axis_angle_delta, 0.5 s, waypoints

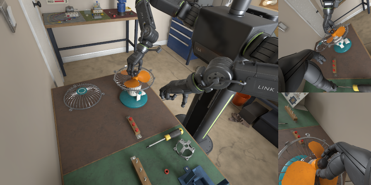R 446 -145 191, -2 -1 -100, 96 28 -2, 34, tips 13 16 104, 20 63 106, 5 62 105, -8 34 55, -18 33 50. L 431 150 258, 0 0 -100, -50 87 0, 66, tips 13 0 105, 20 -78 106, 5 -78 105, -8 -34 56, -18 -33 50. Base. Camera 740 428 651, -36 -64 -68, -89 44 6

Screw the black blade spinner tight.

right position: 0.3 -0.2 0.1; rotation: 0.01 -0.01 1.00 56.7; gripper: 3.4; thumb: 0.0 0.1 0.0; index: 0.0 0.0 0.0; middle: 0.0 0.0 0.0; ring: 0.0 0.0 0.0; little: 0.0 0.0 0.0
left position: 0.0 0.1 0.0; gripper: 6.6; thumb: 0.0 -0.1 0.0; index: 0.0 0.0 0.0; ring: 0.0 0.0 0.0; little: 0.0 0.0 0.0
base: 0.0 0.0 0.0
